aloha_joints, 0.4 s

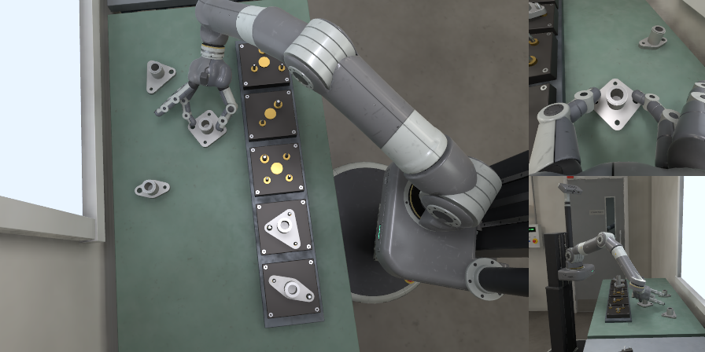R joints 26 64 -11 68 -94 -107 160, 643 -142 50, 1 80 -60, 100 -2 0, 54, tips 0 -40 176, 30 123 158, 0 37 178, -30 125 156. Torso joints 779. Camera 424 201 1095, 3 -20 -98, -98 -17 1
[0.451, 1.122, -0.192, 1.191, -1.638, -1.875, 2.793, 0.35, 0.000, -0.040, 0.176, 0.030, 0.123, 0.158, 0.000, 0.037, 0.178, -0.030, 0.125, 0.156, 0.779]

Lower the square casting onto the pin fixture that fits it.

[0.449, 1.136, -0.196, 1.184, -1.638, -1.865, 2.782, 0.12, 0.000, -0.026, 0.176, 0.030, 0.125, 0.157, 0.000, 0.025, 0.178, -0.030, 0.125, 0.156, 0.779]
